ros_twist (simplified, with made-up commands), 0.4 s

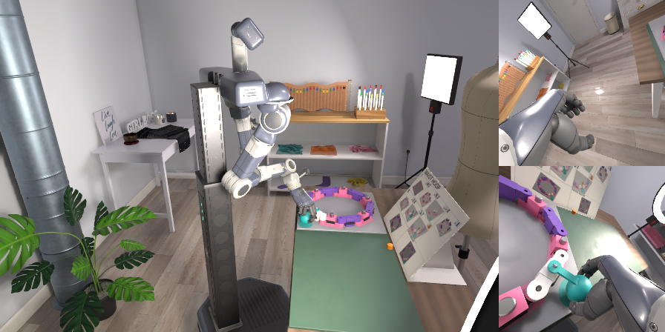R 258 -130 56, 0 0 -100, 26 -97 0, 48, tips 15 15 124, 24 77 125, 6 77 125, -10 42 56, -22 42 51. L 303 471 212, 0 0 -100, -100 -8 0, 49, tips 15 -15 124, 21 -79 125, 4 -79 125, -12 -79 122, -28 -81 109. Base. Camera -400 -1278 849, 31 87 -38, 94 -35 -4

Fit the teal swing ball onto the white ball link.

right_twist: {linear: {x: -0.002, y: 0.000, z: -0.018}, angular: {x: 0.00, y: 0.00, z: 0.00}}
right_gripper: {position: 0.033}
right_thumb: {thumb_x: -0.001, thumb_y: -0.035, thumb_z: 0.013}
right_index: {index_x: 0.002, index_y: 0.019, index_z: 0.005}
right_middle: {middle_x: 0.000, middle_y: 0.018, middle_z: 0.008}
right_ring: {ring_x: 0.000, ring_y: 0.000, ring_z: 0.000}
right_little: {little_x: 0.000, little_y: 0.000, little_z: 0.000}
left_twist: {linear: {x: 0.000, y: 0.000, z: 0.000}, angular: {x: 0.00, y: 0.00, z: 0.00}}
left_gripper: {position: 0.049}
left_thumb: {thumb_x: 0.000, thumb_y: 0.000, thumb_z: 0.000}
left_index: {index_x: 0.000, index_y: 0.000, index_z: 0.000}
left_middle: {middle_x: 0.000, middle_y: 0.000, middle_z: 0.000}
left_ring: {ring_x: 0.000, ring_y: 0.000, ring_z: 0.000}
left_little: {little_x: 0.000, little_y: 0.000, little_z: 0.000}
cmd_vel: {linear: {x: 0.000, y: 0.000}, angular: {z: 0.000}}
